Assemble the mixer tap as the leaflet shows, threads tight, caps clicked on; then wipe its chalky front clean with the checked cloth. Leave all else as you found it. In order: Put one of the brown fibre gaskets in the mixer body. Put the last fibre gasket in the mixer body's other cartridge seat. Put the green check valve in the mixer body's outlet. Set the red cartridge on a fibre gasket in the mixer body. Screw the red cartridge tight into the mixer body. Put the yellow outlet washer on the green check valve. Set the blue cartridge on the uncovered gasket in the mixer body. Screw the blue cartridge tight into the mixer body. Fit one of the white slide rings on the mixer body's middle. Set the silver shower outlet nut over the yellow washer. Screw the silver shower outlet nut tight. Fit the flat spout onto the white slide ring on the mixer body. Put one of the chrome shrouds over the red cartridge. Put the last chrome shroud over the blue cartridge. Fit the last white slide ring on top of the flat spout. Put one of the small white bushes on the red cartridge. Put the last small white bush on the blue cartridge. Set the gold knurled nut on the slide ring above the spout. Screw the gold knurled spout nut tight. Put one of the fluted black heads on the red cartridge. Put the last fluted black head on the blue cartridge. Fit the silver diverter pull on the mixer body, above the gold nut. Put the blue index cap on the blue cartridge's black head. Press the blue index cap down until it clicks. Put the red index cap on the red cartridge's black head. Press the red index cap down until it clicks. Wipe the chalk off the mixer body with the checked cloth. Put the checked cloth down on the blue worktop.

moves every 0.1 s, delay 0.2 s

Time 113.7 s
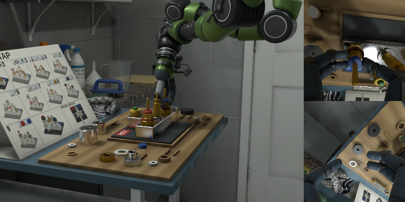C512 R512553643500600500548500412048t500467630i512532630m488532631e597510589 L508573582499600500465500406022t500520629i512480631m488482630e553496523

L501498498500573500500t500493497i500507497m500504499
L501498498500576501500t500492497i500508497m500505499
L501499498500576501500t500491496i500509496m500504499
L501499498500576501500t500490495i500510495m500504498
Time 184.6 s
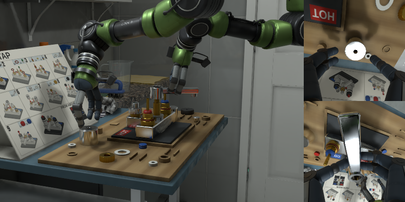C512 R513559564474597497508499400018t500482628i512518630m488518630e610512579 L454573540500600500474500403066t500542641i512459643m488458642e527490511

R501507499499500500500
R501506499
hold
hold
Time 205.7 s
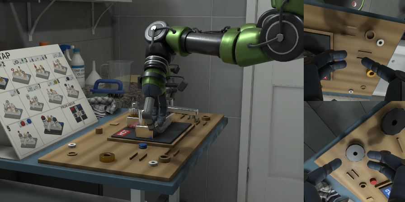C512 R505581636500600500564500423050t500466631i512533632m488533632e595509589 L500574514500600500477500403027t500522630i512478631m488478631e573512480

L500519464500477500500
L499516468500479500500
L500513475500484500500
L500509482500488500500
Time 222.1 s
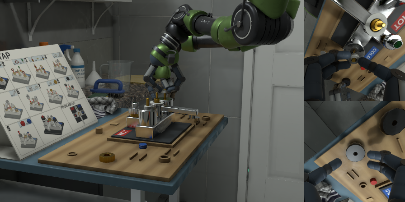C512 R505581636500600500564500423050t500466631i512533632m488533632e595509589 L508563581501600499401501484013t500516629i512485630m488486630e562506507

Lt500501500i500499500m500499500
Lt500502500i500498500m500498500
L500498499501501500500t500504500i500496500m500496500
L500490497t500505500i500495500m500495500
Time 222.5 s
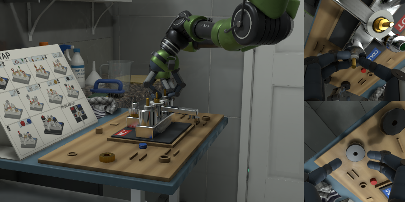C512 R505581636500600500564500423050t500466631i512533632m488533632e595509589 L508567581501600499401500484015t500517629i512484630m488485631e562506507

L498480493
L491472480500499500500t500510500i500490500m500489500
L483470465500497500500t500511500i500489500m500488500
L476475449500496500500
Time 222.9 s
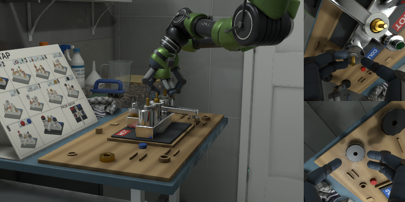C512 R505581636500600500564500423050t500466631i512533632m488533632e595509589 L508563580501600499401501485025t500522630i512479630m488480631e563506506

L472482439500495500500
L469489434500494500500
L468495433500494501500
L468499433500494501500
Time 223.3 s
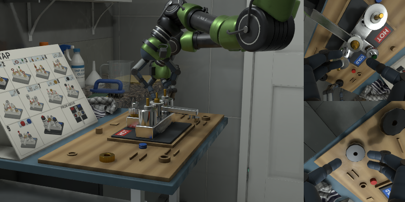C512 R505581636500600500564500423050t500466631i512533632m488533632e595509589 L500555565501600500402501481045t500532630i512469630m488469631e564509498

L469503434499495501500
L470512436499495500500
L471523439499495500500
L472533442500495501500
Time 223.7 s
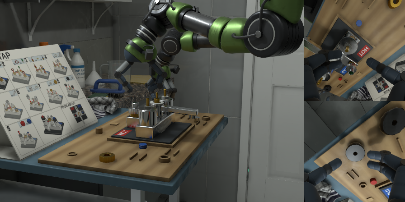C512 R505581636500600500564500423050t500466631i512533632m488533632e595509589 L490555544501600500403501475046t500532630i512469630m488469631e566511488

L473539443500495501500
L474541444500495501500
L475541445500495501500
L477538449500496501500
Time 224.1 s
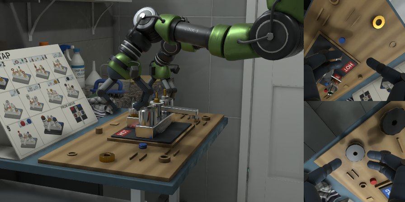C512 R505581636500600500564500423050t500466631i512533632m488533632e595509589 L480566525501600500405501469046t500532630i512469630m488469631e568511483

L480533455500496501500
L484526466
L489518475
L494511486
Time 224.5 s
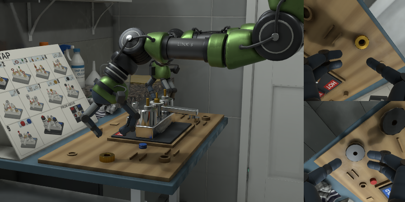C512 R505581636500600500564500423050t500466631i512533632m488533632e595509589 L473578509501600500406501465046t500532630i512469630m488469631e568511481

hold
hold
hold
L501499499
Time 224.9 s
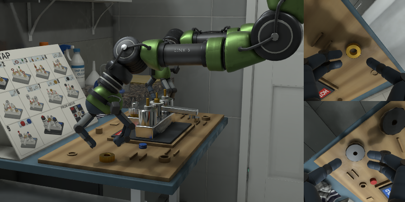C512 R505581636500600500564500423050t500466631i512533632m488533632e595509589 L470582505500600500407500464046t500532630i512469630m488469631e567511481

hold
L501504499
L502512498
L503518498
L502521498
L502518499t500492500i500508500m500508500
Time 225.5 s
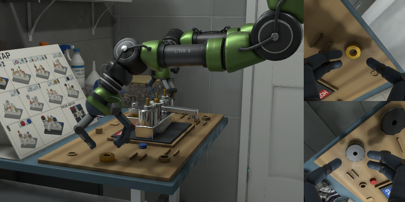C512 R505581636500600500564500423050t500466631i512533632m488533632e595509589 L470583504500600500407500464046t500532630i512469630m488469631e566511481

L501513499t500488500i500512500m500512500
L501507500t500488500i500512500m500512500
Lt500499500i500501500m500501500
Lt500500498i500500499m500500499
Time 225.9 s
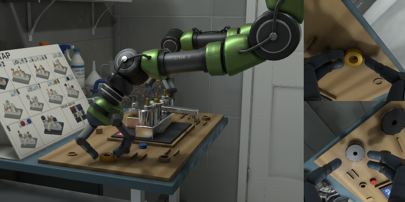C512 R505581636500600500564500423050t500466631i512533632m488533632e595509589 L471589504500600500407500464034t500526630i512475631m488475631e566511481

Lt500497497i500501498m500502498
L501497500t500495497i500502498
L501488500t500494498i500504499m500504499
L504476505500499501500
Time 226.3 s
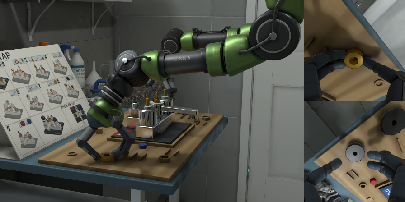C512 R505581636500600500564500423050t500466631i512533632m488533632e595509589 L471590504500600500407500464031t500524629i512476630m488477630e565511481

L508464512500498501500t500496499
L514458523500496500500m500505498
L520457535500495500500
L523459544500494499500
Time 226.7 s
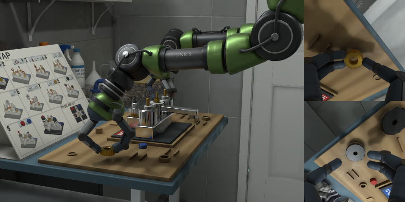C512 R505581636500600500564500423050t500466631i512533632m488533632e595509589 L471584505499600500407500463029t500523629i512477630m488476631e567511481

L526461549500494499500
L526462550500494499500
L527462550500494500500
L527463551500494500500
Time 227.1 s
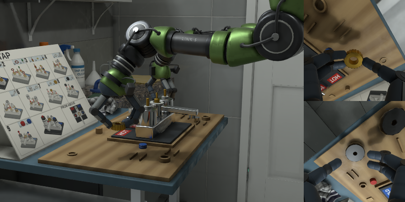C512 R505581636500600500564500423050t500466631i512533632m488533632e595509589 L478571518499600500409500458029t500523629i512477630m488477631e569511481

L528464551500493499500
L529468553500493499500
L530474555500493499500
L531480557500493499500
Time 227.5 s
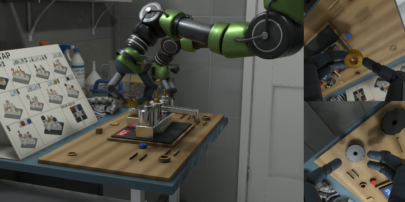C512 R505581636500600500564500423050t500466631i512533632m488533632e595509589 L486559534499600500412499452029t500523629i512477630m488477631e567511486

L531485558501493499500
L528494552501493499500
L523508541
L515518526500497500500
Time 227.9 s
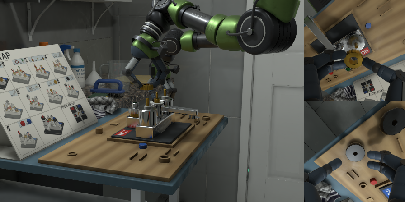C512 R505581636500600500564500423050t500466631i512533632m488533632e595509589 L496552552500600500416499445029t500523629i512477630m488477631e563509494

R501499499 L509522513
L504517504
L502510500
hold
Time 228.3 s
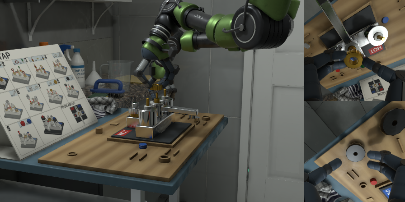C512 R505581636500600500564500423050t500466631i512533632m488533632e595509589 L501556563500600499419499441029t500523629i512477630m488477631e562508501

hold
hold
hold
L501504499501500499500
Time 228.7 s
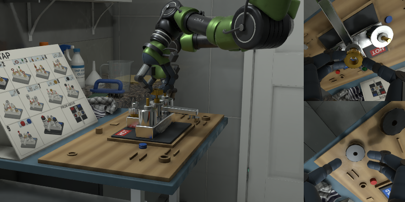C512 R505581636500600500564500423050t500466631i512533632m488533632e595509589 L502559563500600500419500441029t500523629i512477630m488477631e562508501

L501508499502500499500
L501510499
L500508499
L500507499
L501506499
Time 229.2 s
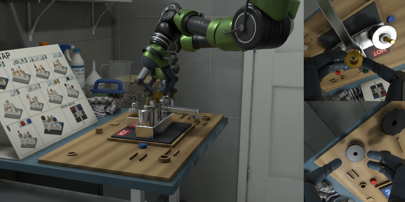C512 R505581636500600500564500423050t500466631i512533632m488533632e595509589 L502561564501600501419501441029t500523629i512477630m488477631e562508500

L501504499
hold
hold
hold
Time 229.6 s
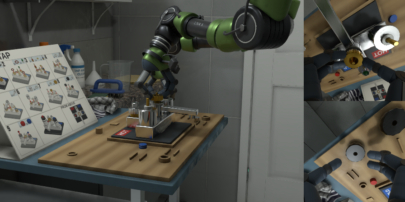C512 R505581636500600500564500423050t500466631i512533632m488533632e595509589 L502563564501600501419501441029t500523629i512477630m488477631e562508500

L501501499t500494498i500505498m500506498
L501503499501501500500t500490495i500508497m500509496
L501503499501507500500t500487494i500510496m500511495
L500502499500515500500i500511496
L500501500500521500500m500511495
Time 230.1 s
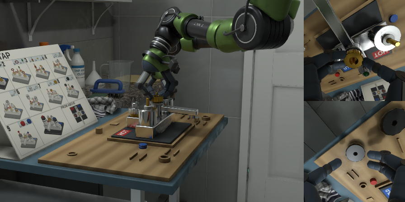C512 R505581636500600500564500423050t500466631i512533632m488533632e595509589 L502564564501600502419502442029t500523629i512477630m488477630e562508500

L500501500500524500500
L500501500500525501500
L500501500500528501500
L500501500500541501500t500489495i500510496m500510496
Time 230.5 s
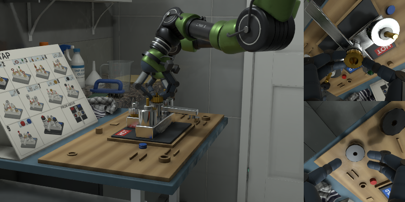C512 R505581636500600500564500423050t500466631i512533632m488533632e595509589 L502564564502600502408502461028t500523629i512477630m488477630e563509497

L500501499501556501500t500490496
L500501499501566501500i500509497m500509496
L500501499502568502500t500492497i500507497m500507497
L501500499501550503500t500497499i500503499m500503499
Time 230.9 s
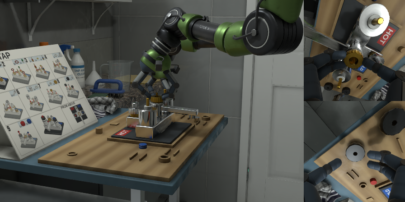C512 R505581636500600500564500423050t500466631i512533632m488533632e595509589 L502564564503600501400503507028t500523629i512477630m488477630e566510492

L501500499500525503500t500501500i500499500m500499500
L502500499499489503500t500502500i500498500m500498500
L502500499499459501500t500503500i500497500m500497500
L502500499500439501500t500503500i500496500m500496500
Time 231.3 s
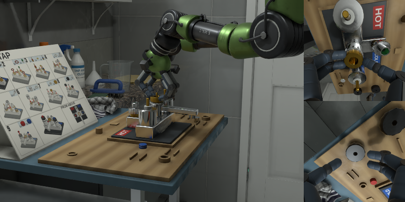C512 R505581636500600500564500423050t500466631i512533632m488533632e595509589 L502564564501600500416501553030t500524629i512476630m488476630e569511486

L501499499500430501500i500497500m500497500
L500498500500427502500t500501499
L499498500499426501500t500501500i500503500m500503500
L500498500499426501500i500505500m500505500
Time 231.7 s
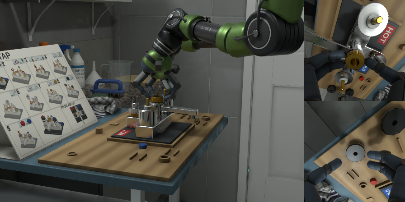C512 R505581636500600500564500423050t500466631i512533632m488533632e595509589 L503565563501600500400501494038t500528629i512473630m488473630e567510491

L500498500499429501500
L500498500499449501500i500499500m500499500
L500498499499475500500t500496499i500501499m500502499
L500499499499511499500t500498500i500502500m500502500
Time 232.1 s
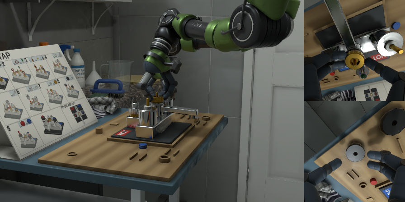C512 R505581636500600500564500423050t500466631i512533632m488533632e595509589 L502565564500600501435501424034t500528629i512477630m488477630e561507502

L501499498500542499500t500496501
L501499499500562500500t500497499i500502500m500502500
L502499498500571500500t500491496i500505498m500505498
L501499498500574501500t500487492i500509496m500508496
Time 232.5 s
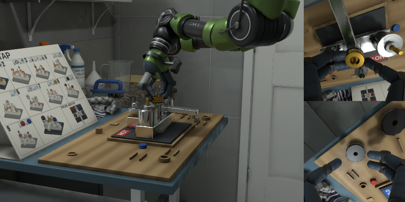C512 R505581636500600500564500423050t500466631i512533632m488533632e595509589 L502565564501600500427501432031t500526630i512477630m488478630e560506504

L500499499501575501500t500488493
L500499499501575501500t500487493i500510496m500510496
L500499499501572501500t500489495i500508497m500509497
L500498499502553502500t500495498i500504499m500504499
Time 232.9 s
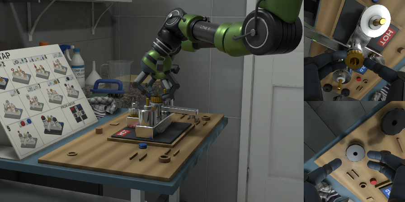C512 R505581636500600500564500423050t500466631i512533632m488533632e595509589 L502565564502600499400502506028t500524628i512479629m488479630e566510492

L500498499502528502500t500501500i500499500m500499500
L500499499502493502500t500502500i500498500m500498500
L500499499501463501500t500503500i500497500m500496500
L501499500501441500500t500503500i500497500
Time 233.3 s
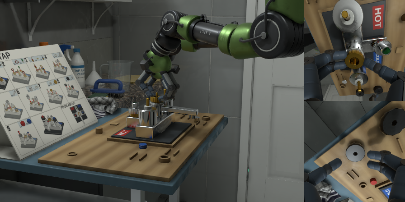C512 R505581636500600500564500423050t500466631i512533632m488533632e595509589 L502565564500600499418501557030t500526628i512478630m488478630e570511486

L501499500500430501500
L500499501500426501500
L500499501499425502500t500500501i500501500m500501500
L499498500499425501500t500496501i500504500m500504500
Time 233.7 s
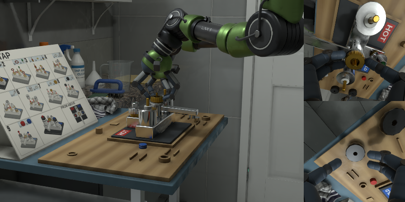C512 R505581636500600500564500423050t500466631i512533632m488533632e595509589 L503565563501600500400501500036t500529628i512475630m488475630e568510490

L500498500499425501500i500504501
L500498499499442500500t500496501
L501498498499467500500t500497499i500501500
L501499498499504500500t500492495i500505497m500504498
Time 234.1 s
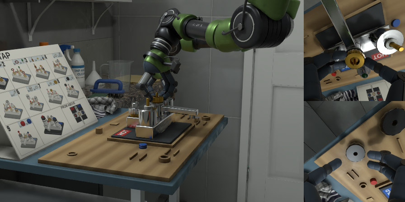C512 R505581636500600500564500423050t500466631i512533632m488533632e595509589 L502565564500600501432501426032t500527630i512478631m488478630e561507502

L501499499499537500500t500491495i500506497m500505498
L501499499500559500500t500491496i500507497m500507498
L501499499500570500500m500506498
L501499499500574500500t500491496i500508497m500507498
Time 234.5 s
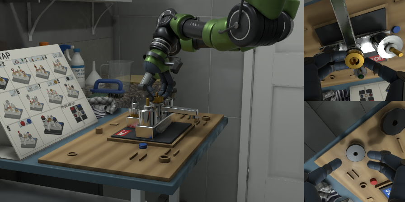C512 R505581636500600500564500423050t500466631i512533632m488533632e595509589 L502565564500600500429500429029t500524629i512478630m488479630e560506504

L501499498500576501500t500490495i500509496
L501498498501575501500t500489495m500508497
L500498498501574501500
L500498499501558502500t500495498i500504498m500504499
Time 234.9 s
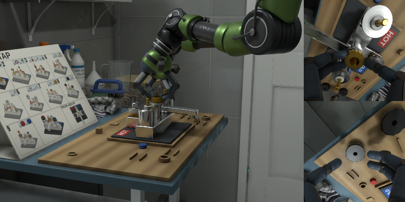C512 R505581636500600500564500423050t500466631i512533632m488533632e595509589 L502565564502600499400502502028t500524628i512479630m488479630e566510493

L500498499502534502500t500501500i500499500m500499500
L500499499502500502500t500502500i500498500m500498500
L500499499501468501500t500503500i500497500m500497500
L500499499500445500500t500503500i500496500m500496500
